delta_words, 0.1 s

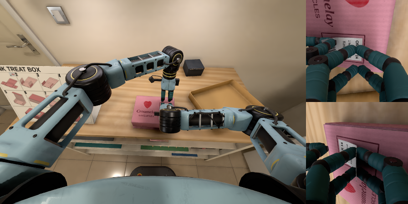R 64 480 283, 5 79 61, -7 62 -79, 0, tips 19 -6 130, 19 4 129, -19 4 129, -19 -6 130. L 68 455 344, -2 98 -20, 8 21 98, 0, tips 18 5 130, 19 -8 130, -19 -5 130, -19 8 130. Base. Head 0 54. Camera 556, 0 82 58, 100 0 0

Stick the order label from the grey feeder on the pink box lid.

R right 0 tipaway 0t500523486i500469476m500470478r500533475 L left 2 down 25 near 15 tipaway 4 tipright 1t500498499i500503499m500503499r500497499 B500500500
